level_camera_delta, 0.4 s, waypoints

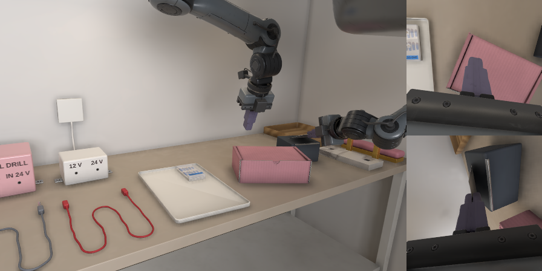R 389 263 1032, -25 37 89, 10 93 -36, 0. L 147 215 944, -12 91 39, 96 0 29, 0. Base. Camera 380, 1 26 97, 100 -3 0

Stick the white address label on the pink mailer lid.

R489444485499474499501 L500500500500500500501 B500500500
